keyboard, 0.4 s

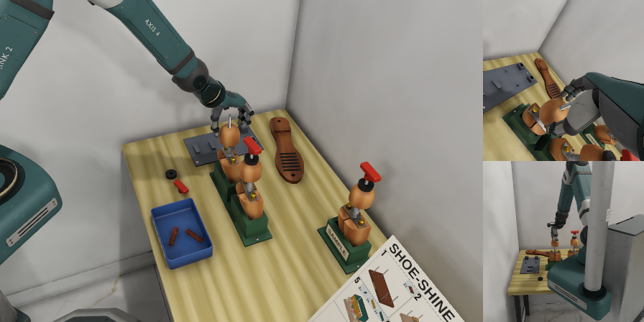R -7 689 842, 0 100 0, 82 0 58, 63, tips 15 8 124, 22 86 125, 4 86 125. Base. Camera 1687, 3 69 72, 100 -4 0

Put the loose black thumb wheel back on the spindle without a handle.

> a19 r14 w20 k2 q7 l3
